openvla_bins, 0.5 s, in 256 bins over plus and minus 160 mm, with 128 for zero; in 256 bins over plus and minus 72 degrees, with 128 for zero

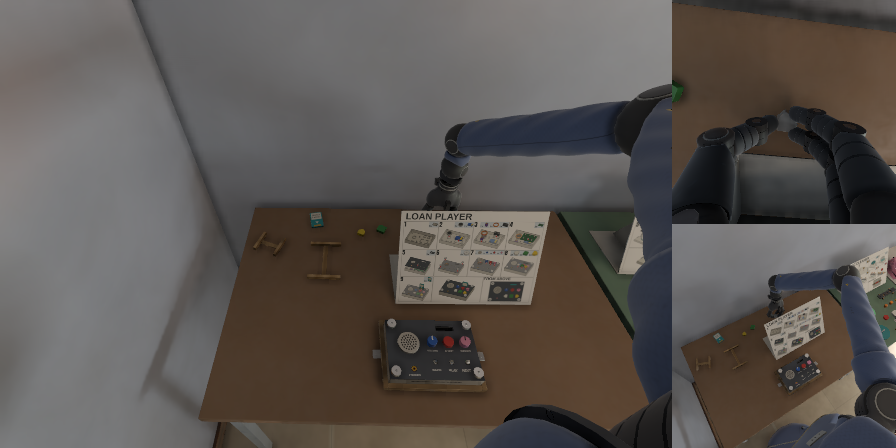R 356 3 1167, 0 67 74, 100 -2 2, 13, tips 0 -19 176, 15 15 177, -15 17 177. Base. Camera 923, 0 -67 -74

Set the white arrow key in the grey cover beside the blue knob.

116 84 43 128 138 139 0 128 128 128 128 128 128 128 128 128 128 128 128
